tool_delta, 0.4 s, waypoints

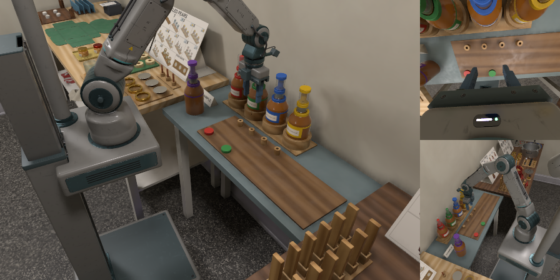R 142 607 1041, 2 100 0, 56 -1 -83, 58. Base. Camera 816, -1 61 79, 100 2 0

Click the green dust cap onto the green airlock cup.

R389500619500499500500 B500500500
